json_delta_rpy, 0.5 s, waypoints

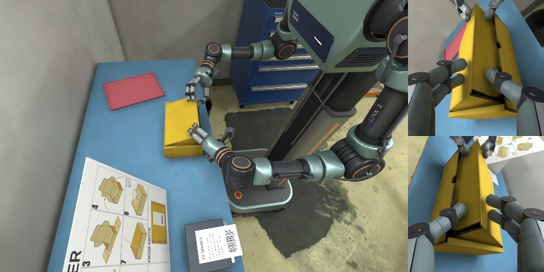R 415 -68 110, 41 85 -34, 66 -2 75, 27, tips 0 -22 145, 12 21 146, -12 23 147. L 421 88 110, 35 -87 -34, -66 3 -75, 26, tips 0 22 146, 12 -20 146, -12 -22 147. Base. Camera 495 501 662, -13 -58 -81, -99 14 6

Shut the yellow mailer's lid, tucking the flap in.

{"right": {"position": {"x": -0.7, "y": -0.1, "z": -7.5}, "rotation": {"roll": -0.2, "pitch": -2.7, "yaw": 0.0}, "grip": 0.20, "thumb": {"thumb_x": 0.0, "thumb_y": 0.9, "thumb_z": -0.2}, "index": {"index_x": 0.0, "index_y": 0.1, "index_z": -0.1}, "middle": {"middle_x": 0.0, "middle_y": -3.1, "middle_z": -1.1}}, "left": {"position": {"x": -1.3, "y": -0.6, "z": -6.6}, "rotation": {"roll": 0.0, "pitch": -2.8, "yaw": 0.0}, "grip": 0.18, "thumb": {"thumb_x": 0.0, "thumb_y": -0.8, "thumb_z": 0.2}, "index": {"index_x": 0.0, "index_y": 0.8, "index_z": 0.2}, "middle": {"middle_x": 0.0, "middle_y": 2.7, "middle_z": -0.6}}, "base": {"forward": -0.1, "left": 0.0, "turn_left": 0.0}}
